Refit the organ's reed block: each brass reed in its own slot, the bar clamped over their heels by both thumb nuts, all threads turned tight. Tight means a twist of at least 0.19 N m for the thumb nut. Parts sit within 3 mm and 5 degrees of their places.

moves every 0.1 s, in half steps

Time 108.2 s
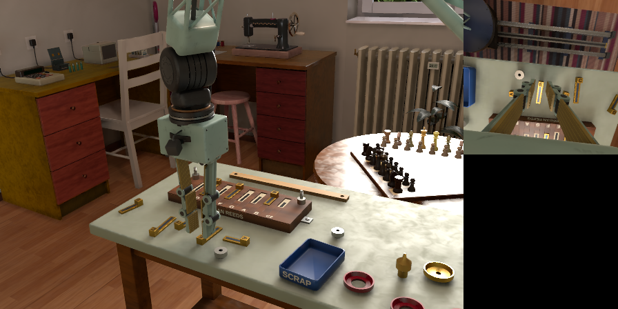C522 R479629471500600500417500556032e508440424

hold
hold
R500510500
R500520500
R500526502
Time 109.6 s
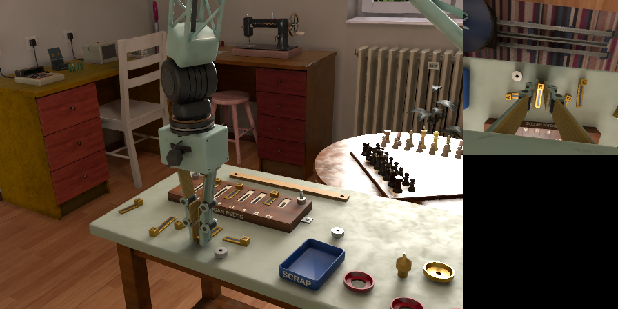C522 R479635471500600500417500556015e507444427

R500484502500506500500
R502468504500516500500
R505454516500538500500
R507450533500558500500
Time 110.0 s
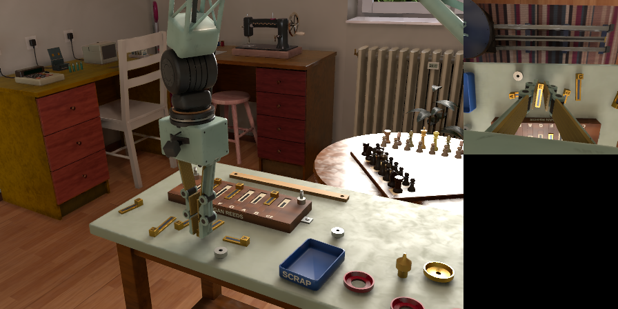C522 R479629472500600500425500566015e509441425

R512458545498572500500
R513472551500576500500
R513486553500576500500
R511494551502576498500
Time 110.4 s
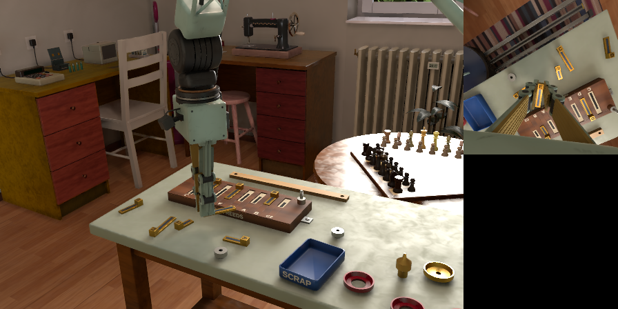C522 R482623482500600499470501595015e514439427

R512498549502578498500
R512500547502578498500
R514500545502576500500
R512500545502576500500
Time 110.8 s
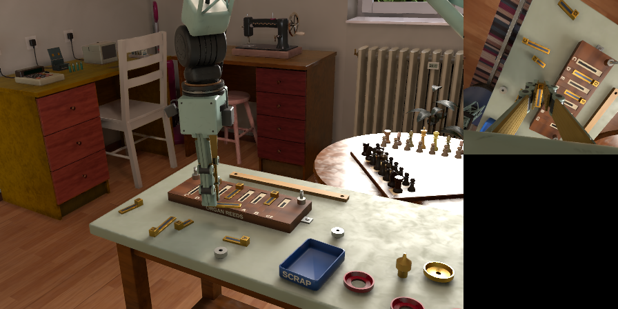C522 R484622491500600499519501598015e517443431

R510500543502578500500
R510500545502578498500
R512500545502578498500
R512500545502576500500
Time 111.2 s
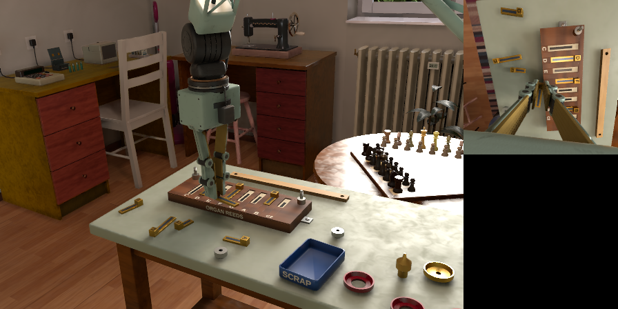C522 R487622500500600499569501572015e519447435

R512500545502576500500
R512500547502578500500
R512500549502578498500
R513502551502578498500
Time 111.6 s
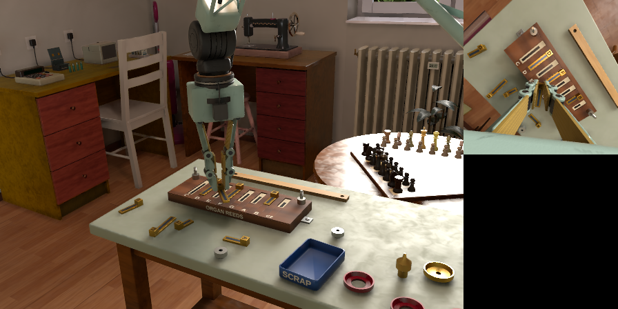C522 R490622511500600499599500517015e522451439

R513502555502578500500
R515504558502576500500
R515510560502568500500
R515516556502558500500
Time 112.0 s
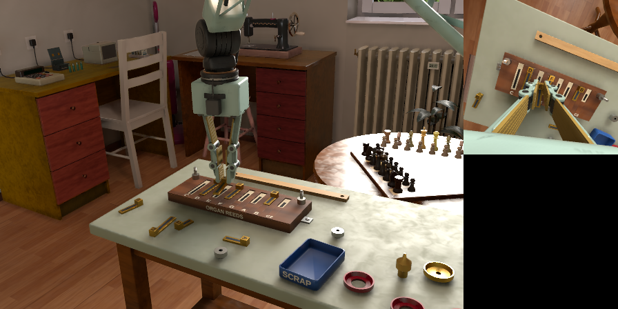C522 R492623522500600498595499468015e524458445

R511522537502536500500
R504524518504516500500
R501516506
hold
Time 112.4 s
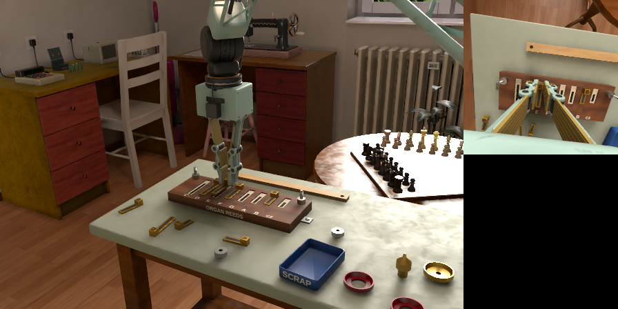C522 R494628529500600499585500447015e525463448

R500500498
hold
hold
hold
R500502500
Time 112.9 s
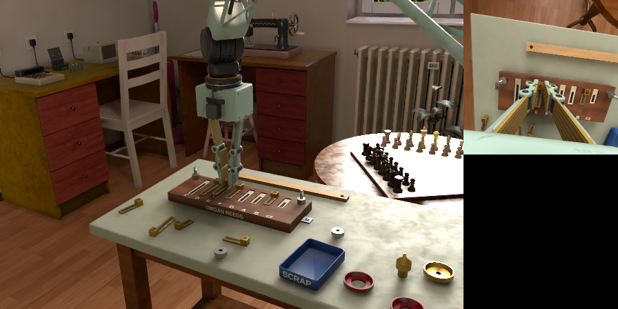C522 R494628529500600500585500448015e525463448

R500506500
R500510500
R500510500
hold
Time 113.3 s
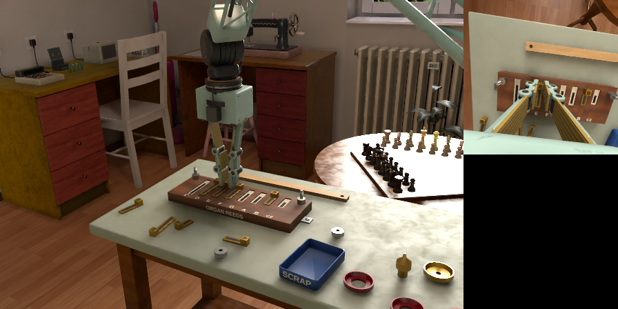C522 R494629529500600500585500448015e525464449

hold
hold
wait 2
R500502500498500500510
R500502500498500500508
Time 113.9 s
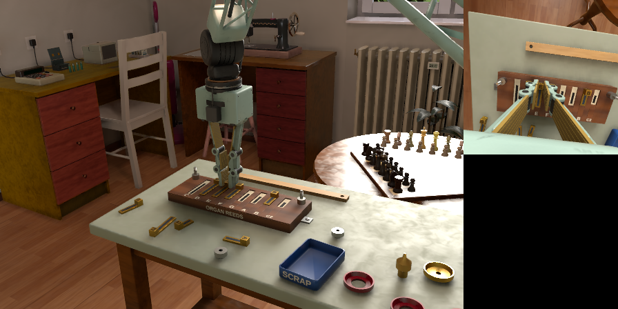C522 R494629529500600499585500448015e525464449

hold
hold
hold
hold
R496488498
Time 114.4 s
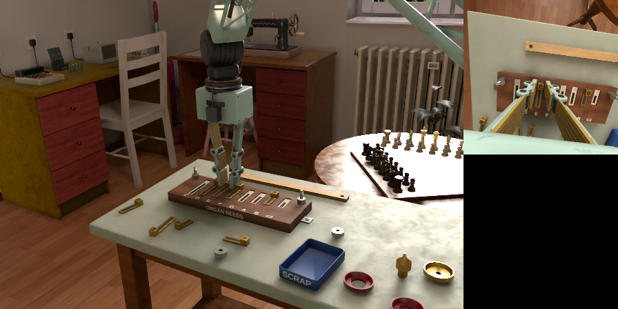C522 R494629529500600499585499448023e525464449

R493464491
R475452470502498500509
R445460439500496500500
R422478414500496500500
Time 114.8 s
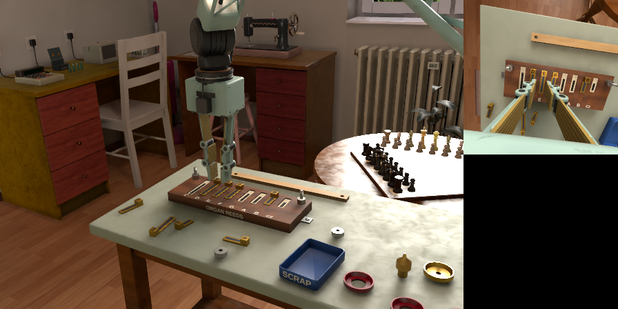C522 R486621520499600500586501449032e522456443

R414492404498496498500
R414498404498494500500
R413502404498492500500
R414500404498494500500
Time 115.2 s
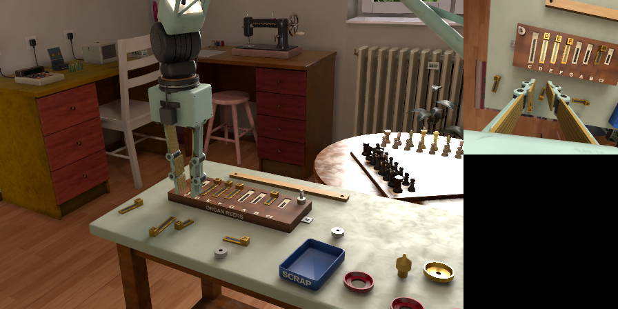C522 R468621500500600501588500453032e510449432

R414502404498494500500
R422514412
R435530426496496502500
R454540450
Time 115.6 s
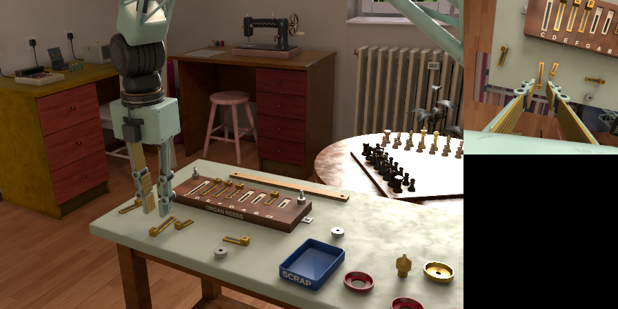C522 R454624484501600501589500455032e497448423

R478540474
R495526493
R500512500
hold
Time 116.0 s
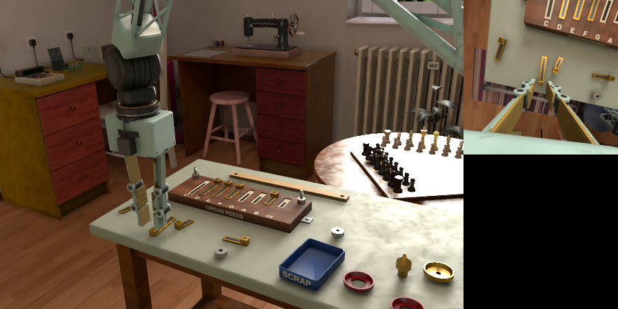C522 R451629481500600500590500456032e494451424

hold
hold
hold
R502510500
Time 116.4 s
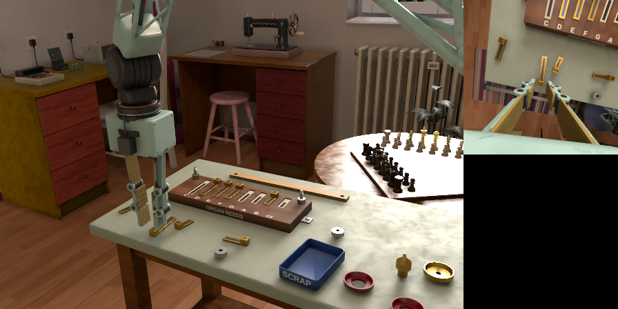C522 R451629481500600500590500456032e494451424

R502520500
R500526500
R500522500
R500514500
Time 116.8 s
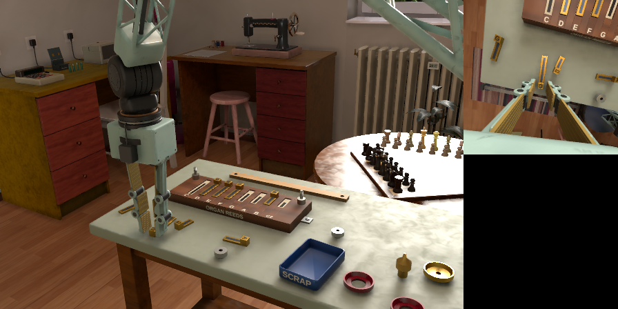C522 R451634481500600499590500456032e493454425

R500508500502498500476
hold
R500500500500500500500
hold
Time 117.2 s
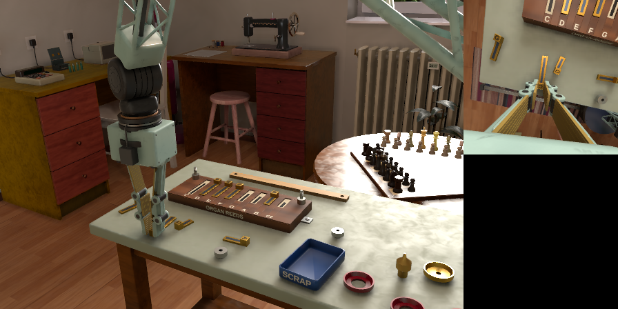C522 R451635481500600500590500456015e493455425

hold
R500500500
R500498500
R500484502500494500500
R502468504500486500500
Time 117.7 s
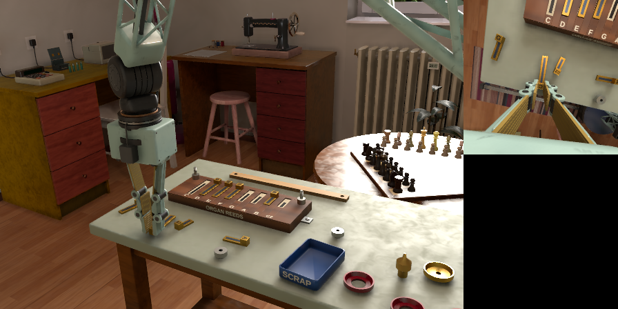C522 R451633481500600500591500459015e494454425

R508452517500464500500
R517448532500442500500
R522458544498430500500
R523474550498426500500
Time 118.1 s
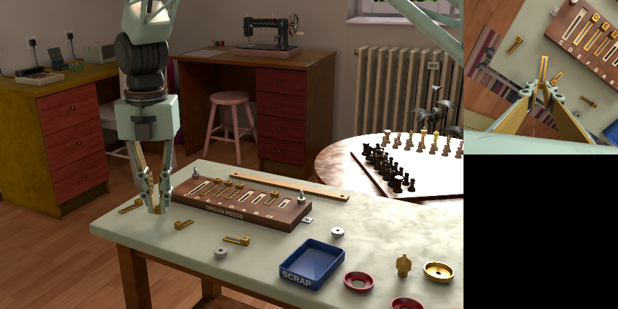C522 R455623488500600499600500500015e499449425

R525490553500424500500
R525494551502424500500
R524498548504424500500
R522500548502424500500
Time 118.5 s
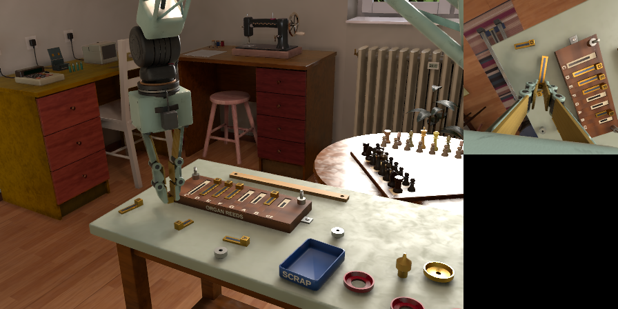C522 R460622497500600499588501547015e503452430

R522500544502424500500
R522500544502424500500
R522500542502424500500
R520500544502424500500
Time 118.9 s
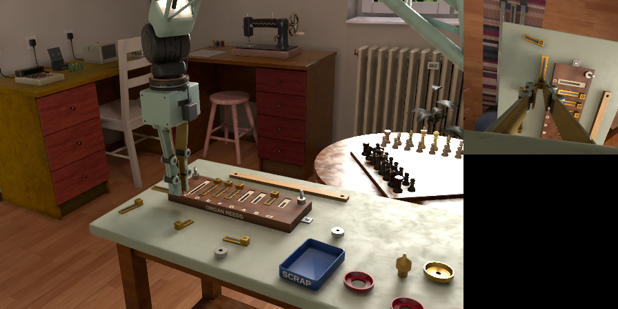C522 R465622508500600499544501590015e507455435

R520500544502424500500
R522500544502424500500
R522500544502424500500
R522500544502424500500
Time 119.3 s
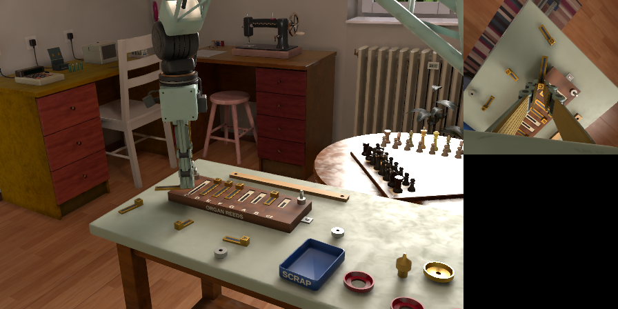C522 R469622517500600499490501599015e510459439

R524500548502424502500
R525500551502424502500
R525502555502424502500
R527504559502424500500
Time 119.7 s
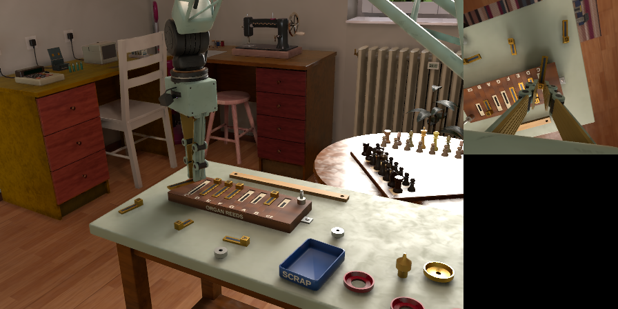C522 R474622526500600499444501583015e514464444

R531510559502430500500
R527516555502442500500
R519524538504466500500
R508524519504486500500
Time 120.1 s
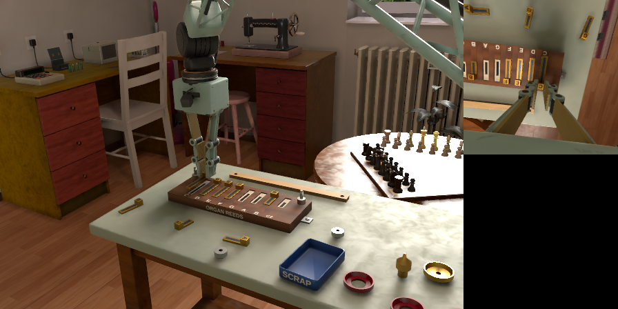C522 R479626538500600499415501553015e518473450

R502516502
hold
R498498498500500500500
hold
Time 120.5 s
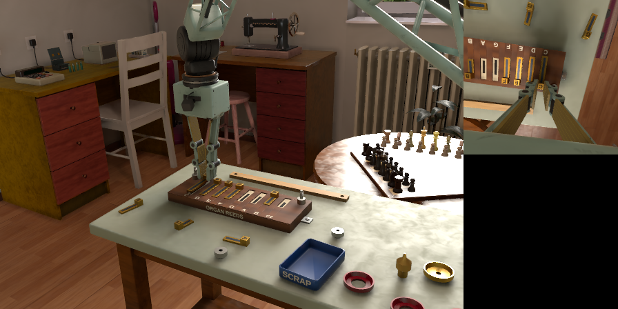C522 R479628537500600500415500552015e517473450

hold
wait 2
R500502500
R500506500
R500510500
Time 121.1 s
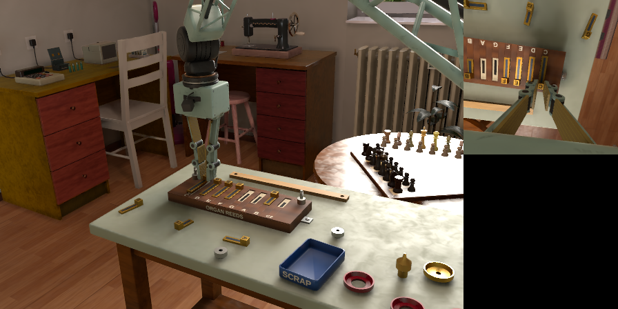C522 R479628538500600500415500552015e517474451

R500508500
R500504500
hold
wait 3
R500502500500498500510
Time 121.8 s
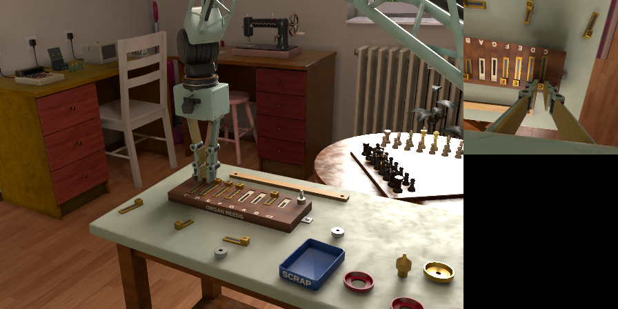C522 R479629538500600500415500552015e517474451

R500502500500498500507
hold
hold
R500490500
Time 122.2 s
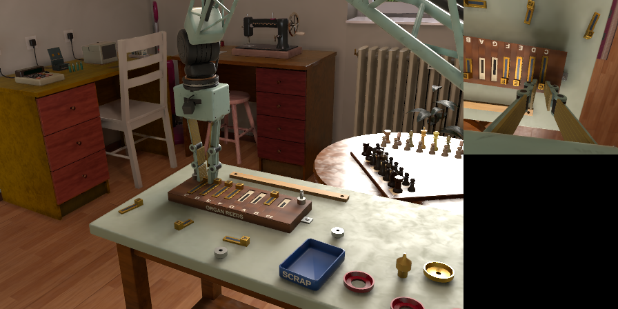C522 R480629537500600500414500551022e517474451

R498470496
R490456473500502500509
R482458436500506500500
R474474407500510500500
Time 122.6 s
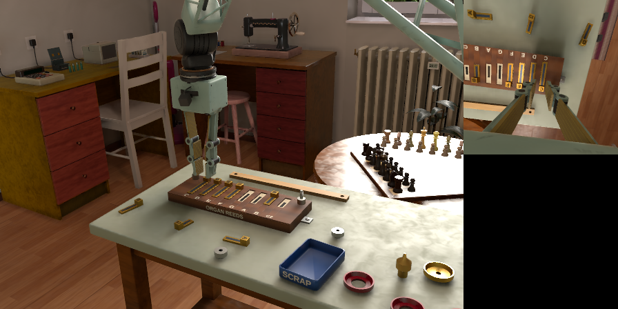C522 R477623531500600500415500553031e517466446

R471486399500512498500
R471496397498512498500
R471500397496512500500
R471502397496512500500
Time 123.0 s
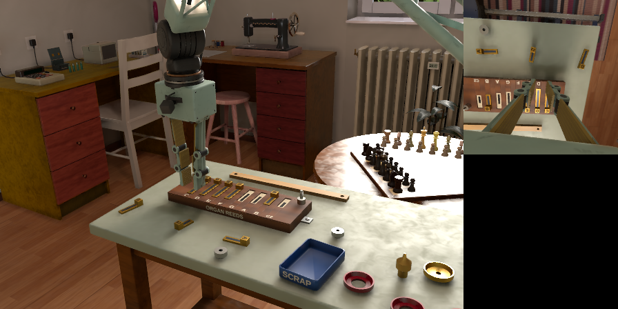C522 R471621510500600502420499560031e511452436

R471506397496512500500
R473518405496510500500
R479532422496508500500
R485540448
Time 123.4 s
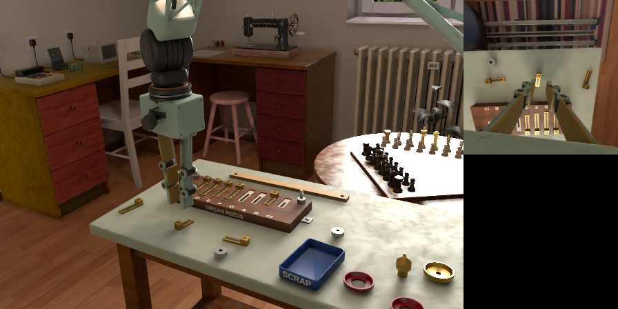C522 R466624491500600502425499566031e505447428

R494536475
R499522494496500500500
R500510500
hold
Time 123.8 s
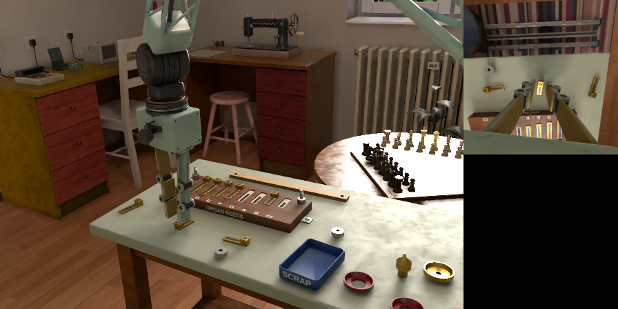C522 R465629487500600500425500567031e503450428

hold
hold
hold
R500510500
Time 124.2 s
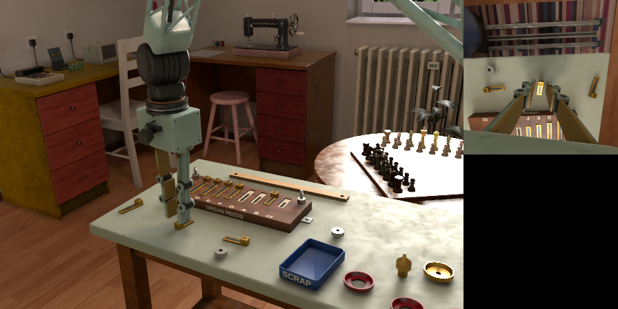C522 R465629487500600500425500567031e503450429

R500520500
R500526500
R500520500
R500514500
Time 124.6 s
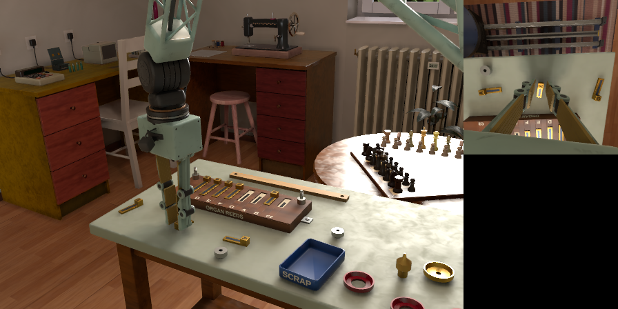C522 R465634487500600500425500567031e502453430

R500508500500500500477
hold
hold
hold
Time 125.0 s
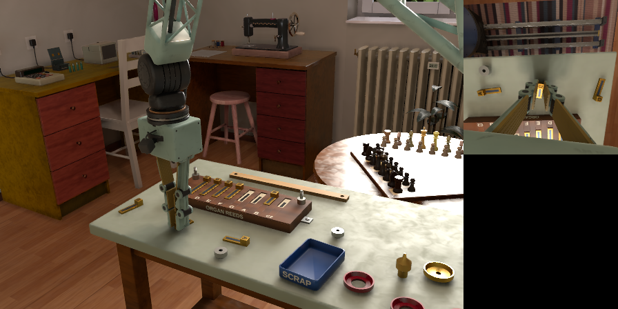C522 R465635487500600500425500567015e502454431

hold
hold
R500498500
R502484500
R506466503500504500500
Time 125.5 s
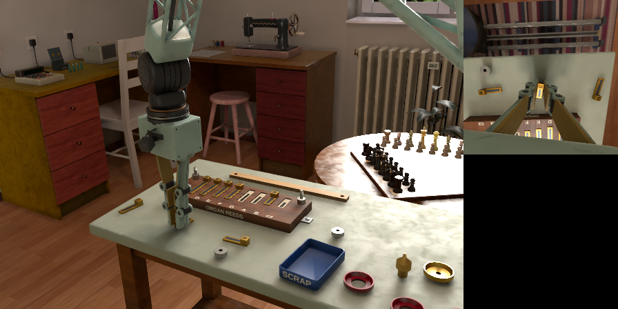C522 R465634487500600500425500567015e502453430

R520442506500522500500
R537430511500542500500
R555440515498560500500
R562464520498572500500
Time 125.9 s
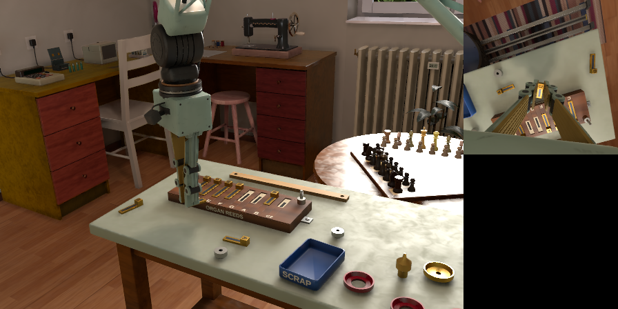C522 R474620490499600500452499588015e510443427

R562488520498578500500
R561494518498578498500
R557498517500576498500
R555500517500576498500
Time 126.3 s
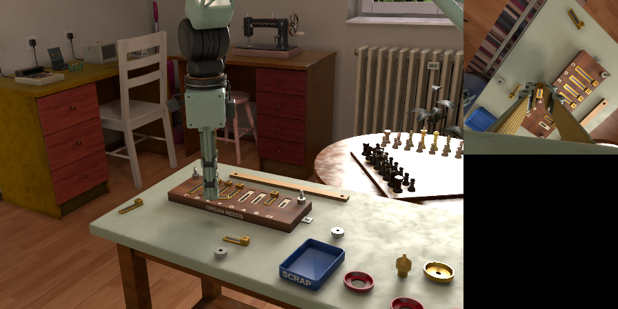C522 R485619493499600500500500600015e518441430

R553500515500578498500
R551500515500578498500
R549500515500576498500
R549500515500576498500
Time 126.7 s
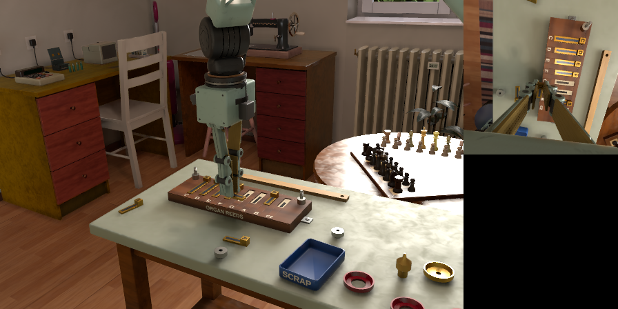C522 R497619497499600500560500580015e525440432

R551500517498578498500
R551500515498578498500
R553500515500578498500
R553500515500576498500
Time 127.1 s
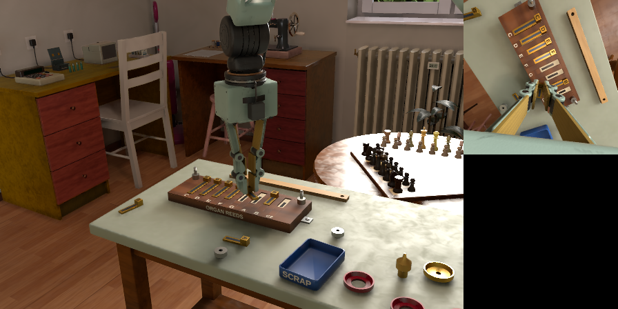C522 R506619499499600499591501542015e531440435

R555500517500576498500
R557500517500578498500
R563504518500578498500
R566508520500576498500
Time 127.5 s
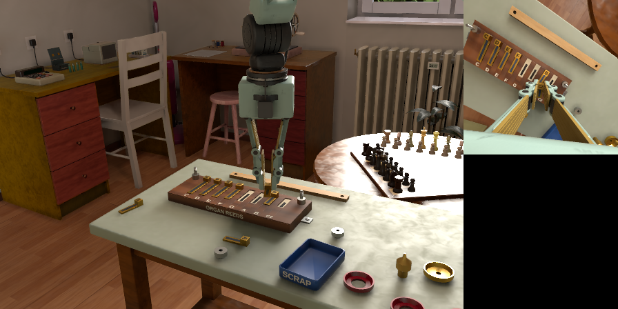C522 R518620503500600500599500486015e539439438

R564522520500568500500
R557532517500556498500
R537536509502534498500
R514530503
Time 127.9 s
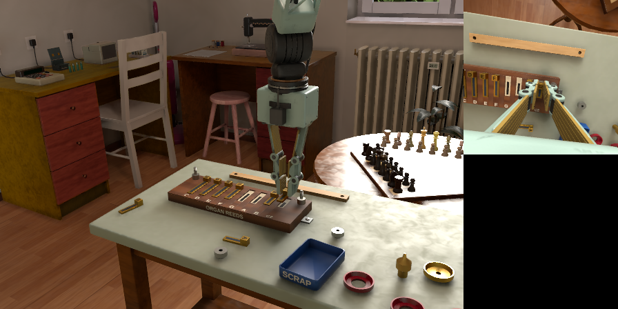C522 R530626506499600499586500448015e546444443

R502516500
hold
hold
hold
hold
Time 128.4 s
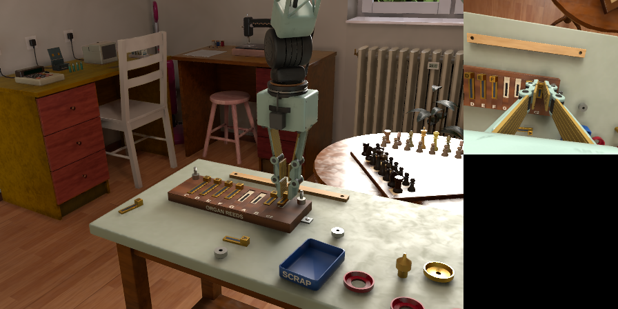C522 R530628506500600500585500448015e546445443

R500504500
R500506500
R500510500
R500508500
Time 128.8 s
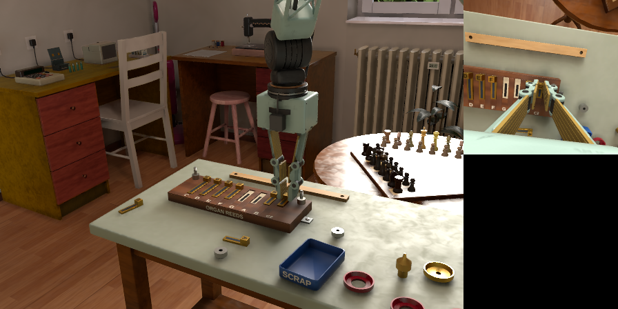C522 R530629506500600500585500448015e546445444

R500506500
hold
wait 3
R500502500498500500510
R500502500498500500508
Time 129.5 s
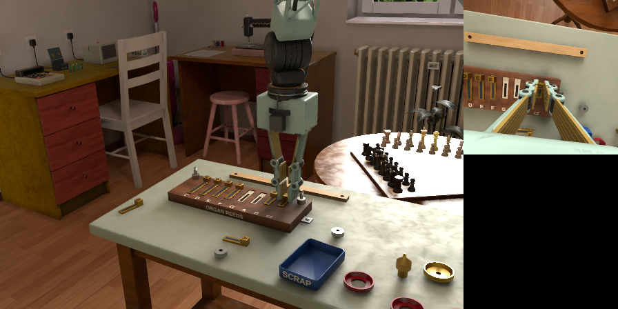C522 R530629506500600500585500448015e545446444

hold
R500502500
R500488500502500500500
R500464498504500502500
